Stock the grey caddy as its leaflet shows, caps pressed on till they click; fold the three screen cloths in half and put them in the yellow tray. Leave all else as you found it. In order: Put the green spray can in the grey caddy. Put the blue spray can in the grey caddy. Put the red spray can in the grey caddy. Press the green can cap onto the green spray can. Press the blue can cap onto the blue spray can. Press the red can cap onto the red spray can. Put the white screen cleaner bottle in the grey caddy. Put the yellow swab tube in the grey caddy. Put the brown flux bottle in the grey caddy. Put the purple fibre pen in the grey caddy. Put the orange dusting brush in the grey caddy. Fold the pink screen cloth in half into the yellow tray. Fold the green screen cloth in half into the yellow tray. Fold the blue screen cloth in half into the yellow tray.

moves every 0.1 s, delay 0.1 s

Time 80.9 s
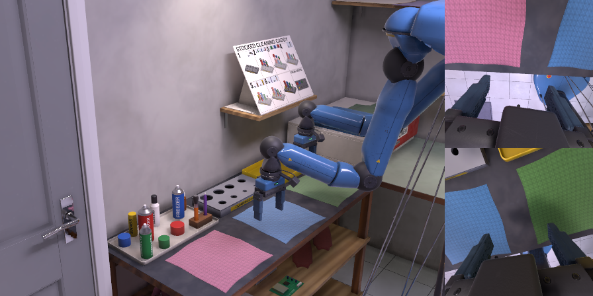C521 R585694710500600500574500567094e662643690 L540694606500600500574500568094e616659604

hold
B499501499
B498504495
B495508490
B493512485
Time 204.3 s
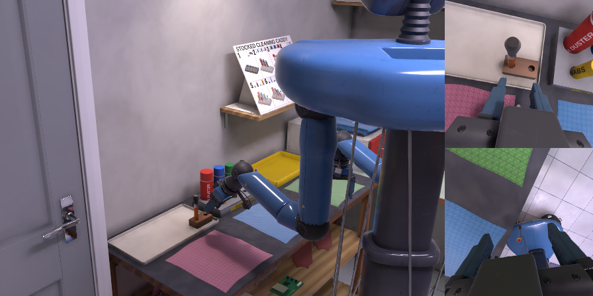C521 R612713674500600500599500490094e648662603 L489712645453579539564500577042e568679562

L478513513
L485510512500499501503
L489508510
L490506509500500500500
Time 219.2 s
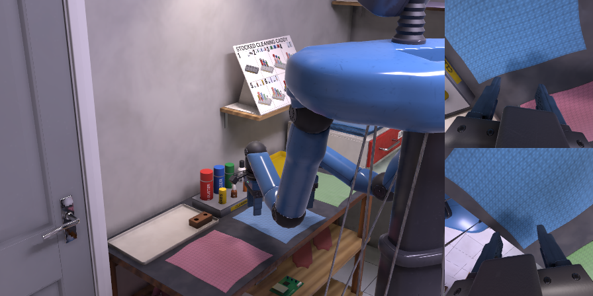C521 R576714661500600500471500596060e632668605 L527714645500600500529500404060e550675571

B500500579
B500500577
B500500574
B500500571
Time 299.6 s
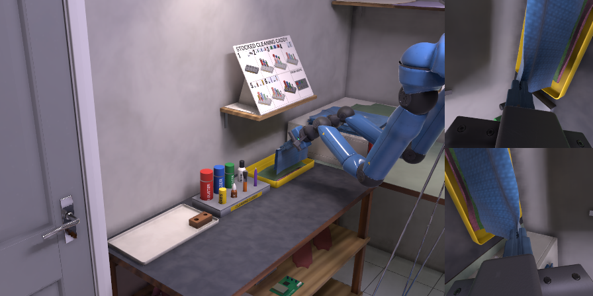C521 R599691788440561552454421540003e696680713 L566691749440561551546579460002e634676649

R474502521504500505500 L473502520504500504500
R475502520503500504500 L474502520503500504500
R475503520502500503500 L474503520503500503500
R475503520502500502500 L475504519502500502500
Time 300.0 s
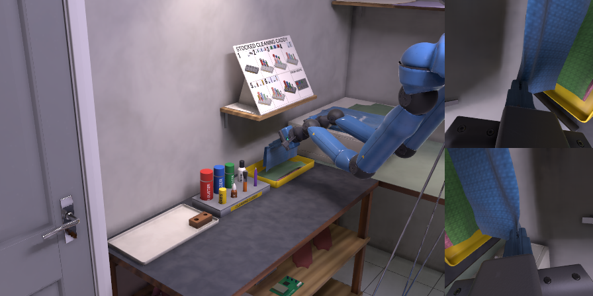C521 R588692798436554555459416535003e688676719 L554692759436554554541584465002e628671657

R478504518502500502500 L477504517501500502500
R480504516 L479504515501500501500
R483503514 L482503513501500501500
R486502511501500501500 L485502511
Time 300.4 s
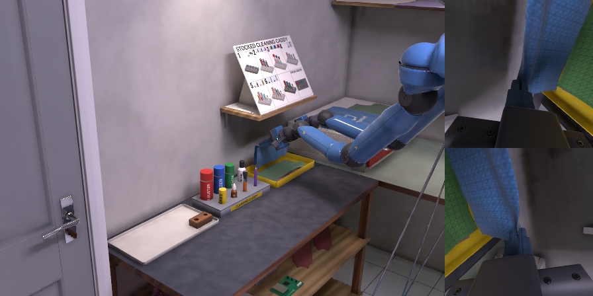C521 R578694807435551556461414533003e680670726 L544694767435552556539586467002e622664665

R489502509 L488502509
R491501507 L490502507
R493500505 L493501504
R496501503 L496500502501500501500
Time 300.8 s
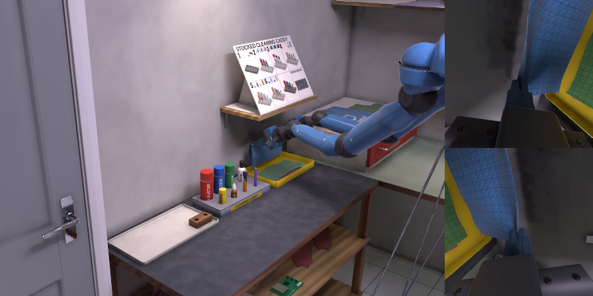C521 R573695811434550557462413533003e675664730 L539695772434551556539586467002e617657670

R498500501 L498500501
hold
hold
hold
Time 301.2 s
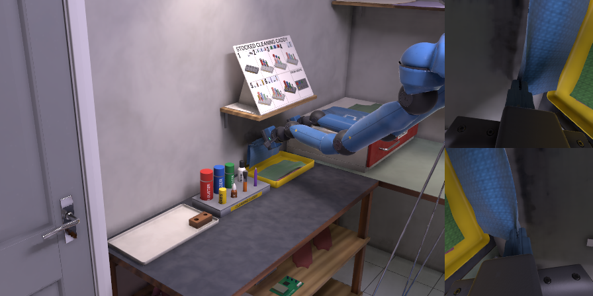C521 R572695812434550557462413533003e674663731 L538696773434550556538587467002e617655671

hold
hold
hold
R501499500
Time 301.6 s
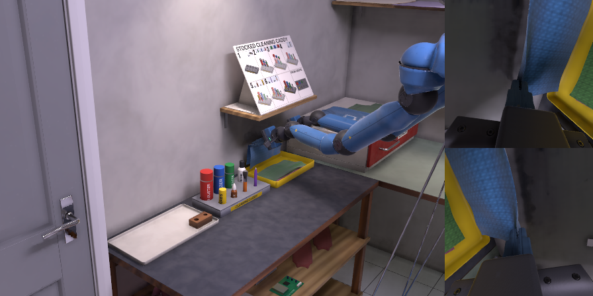C521 R572695812435550557462413533003e674663731 L538696773434550556538587467002e617655671

hold
hold
hold
hold
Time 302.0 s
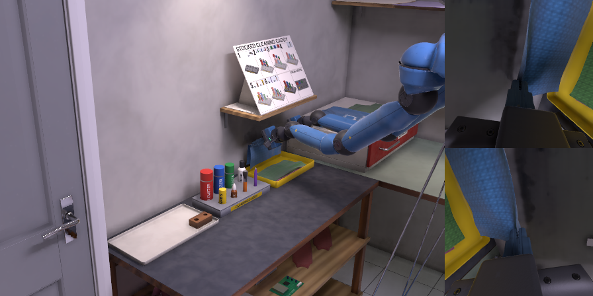C521 R572695812434550556462414533003e674663731 L538696773434550556538587467002e617655671

R501500499
R502501498 L501500498499500499500
R503501497499500499500 L503501497
R503502497498500498500 L504502497499500499500
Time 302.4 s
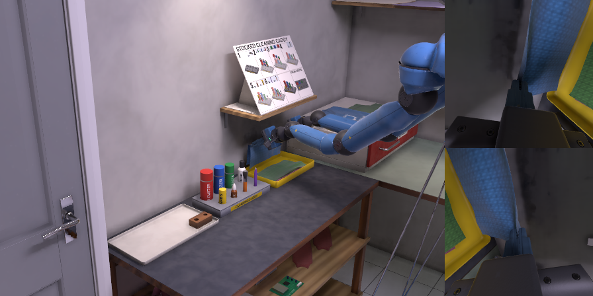C521 R572696812435550556462414533003e674664730 L538696772435551556539586467002e617655671

R503504498498500498500 L504505497498500498500
R503507498498500498500 L503507497498500497500
R503510498497500497500 L502510498497500497500
R503511498497500496500 L502512498497500496500
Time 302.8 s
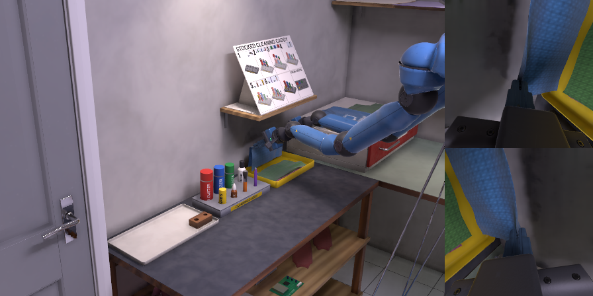C521 R573698811436554555459416535003e674664730 L539698771436554555541584465002e617656671

R504511497497500496500 L504511497497500496500
R505511495497500496500 L505510495496500496500
R507510494496500496500 L507510494496500496500
R508510493496500495500 L508509493496500496500
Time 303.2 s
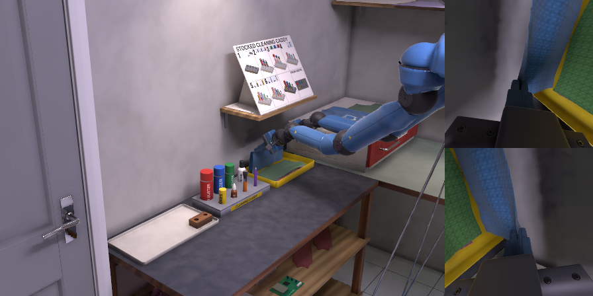C521 R575703810439560552454420539003e674664730 L541703770440561552546579461002e617655671

R509510493497500495500 L509510492497500495500
R509510492497500496500 L509510492497500496500
R509510492496500496500 L509511492496499496500
R510510492496500496500 L510510492496499496500
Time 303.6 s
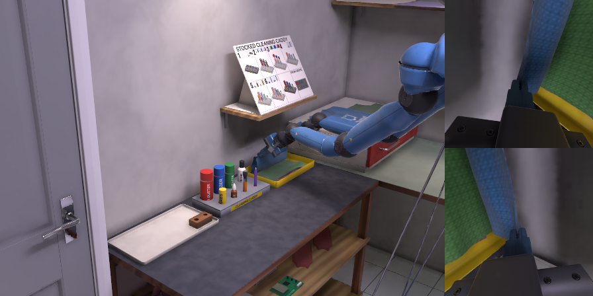C521 R579707806444567548449426543003e675665729 L545708767444567548551574457002e618657670

R510511492496500496500 L510510492496500495500
R510511491497500495500 L511511492496500495500
R510511491497500495500 L510511491497500496500
R511511491497500496500 L510512491497500496500
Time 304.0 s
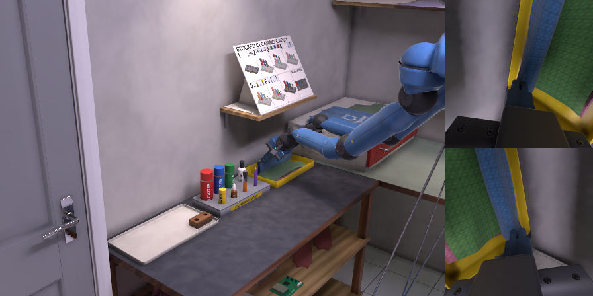C521 R583712803448573544445432547003e677667728 L549712763448573544556568453002e619659669

R511511491497500497500 L510511491497500497500
R511510492497500497500 L511509491497500497500
R511509491497500497500 L512509491497500497500
R511508491498500497500 L511508491498500497500
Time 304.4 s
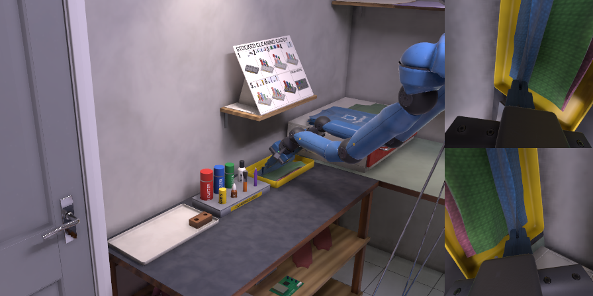C521 R588717799452578541441437551002e679669726 L553717759452578540559563450002e621662666

R510507491498500498500 L511508491498500498500
R510507490 L510507491
R510505492499500499500 L509505491499500499500
R509504493 L509504492
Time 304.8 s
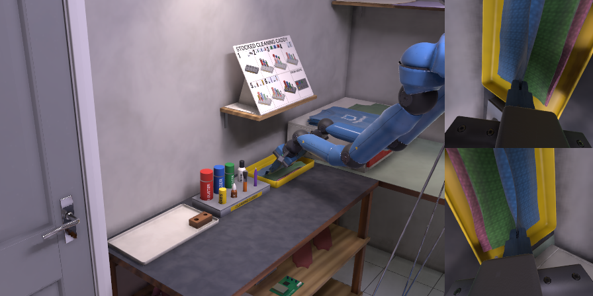C521 R592721795454580539439440552002e683672724 L558721755454580538561560448002e623665663

R507502495 L507502495
R505502495 L505502496
R504502496 L503501497
R502501498500500499500 L503502497
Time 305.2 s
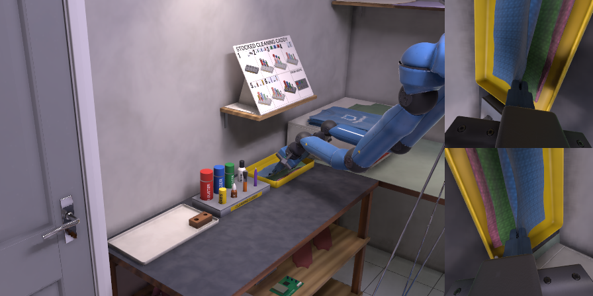C521 R595722792455581538439441553002e686674721 L561722753455581538562559448002e626668660

L502500499500500499500
hold
hold
hold
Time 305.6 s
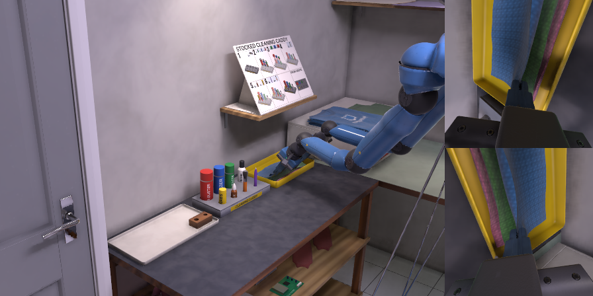C521 R596723791456581538438441553002e686674721 L562723752455581538562558448002e626669660

R500499500500500500515 L499500500500500500516
hold
R500500500
hold
hold
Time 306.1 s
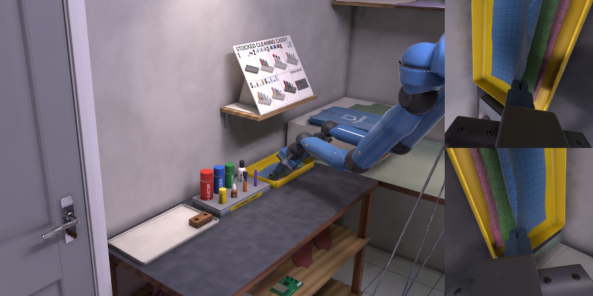C521 R596723792456581538438441553005e686674721 L562723752456581538562558448004e626669660

hold
hold
hold
R501497499 L501497499
R503494498 L503494498
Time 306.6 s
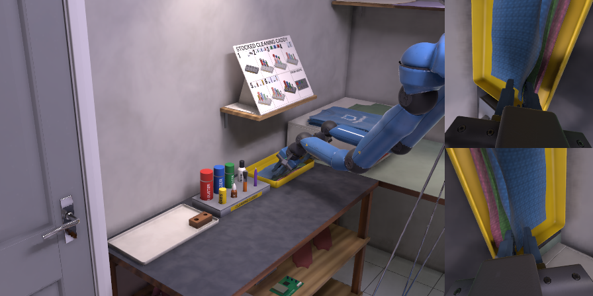C521 R596722792456581538438442553017e686674721 L562723752456581538562558448018e626669660

R505491496499500499500 L506491496499500499500
R507488494499500499504 L508488494
R510484491499500499500 L510484492499500499500
R513481489498500498510 L513481489498500498509
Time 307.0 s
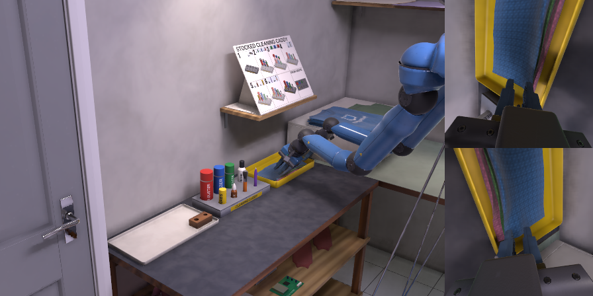C521 R598718789457582537438443553017e687675720 L564718750456582537563557447018e627670658

R517480486498500497500 L516479486497500497500
R520481483497500497523 L520481483497500497523
R523484480497500497500 L523485481498500497500
R525488479498500497515 L525489479498500497538
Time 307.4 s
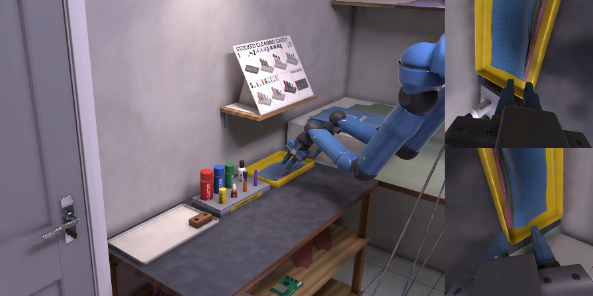C521 R606709783460585534436447555041e691678717 L572710743460585534565553445018e630673654

R526491478498500497500 L526490478497500497500
R525491478497500497516 L526490478497500497540
R525491478497500497500 L525491478497500497540
R525491479498500497513 L525492479498500497540
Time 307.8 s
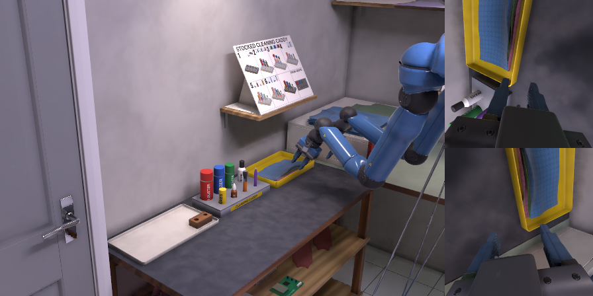C521 R617705773463587532434451557071e698681711 L583705734463588531567548443041e635678647

R524492480498500497500 L524493480498500497535
R521493481497500497507 L521493482497500498528
R517495484 L518494485498500498500
R514496488499500498504 L514495489499500498503
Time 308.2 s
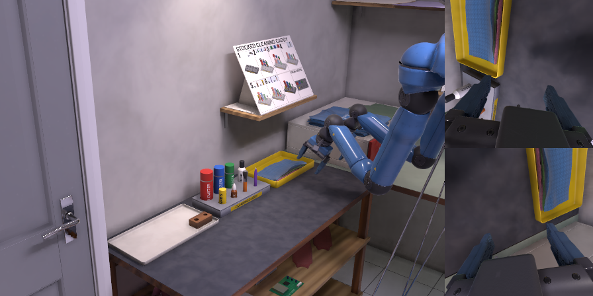C521 R627701765466590529432456558090e705684706 L593702725466590529568544442091e640681641

R510497492 L510496492499500499500
R506497495499500499500 L507498494
R504499497
hold
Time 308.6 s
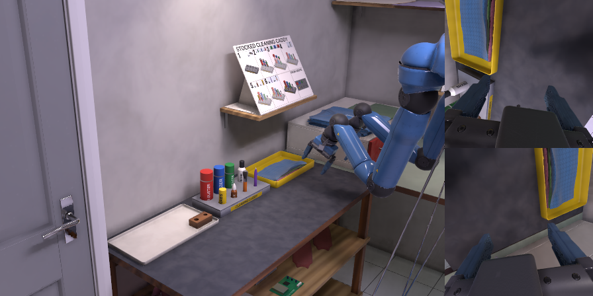C521 R631700761468591528431458559094e707684704 L597700722468590528569543441094e642682638

hold
hold
hold
hold
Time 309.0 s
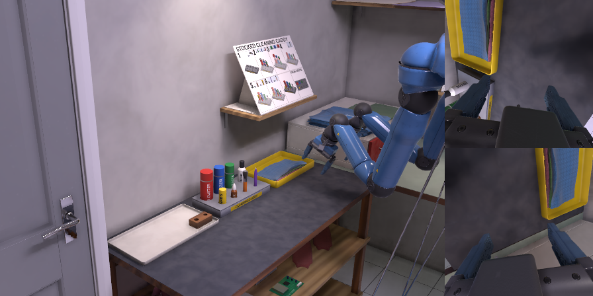C521 R631700761468591528431458559094e708684704 L597700722468591528569543441094e642682638

hold
hold
hold
hold
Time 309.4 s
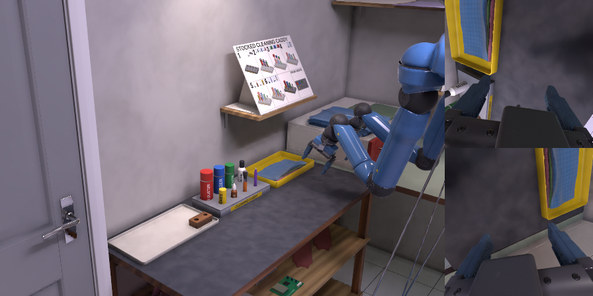C521 R631700761468591528431458559094e708684704 L597700722468591528569543441094e642682638

done
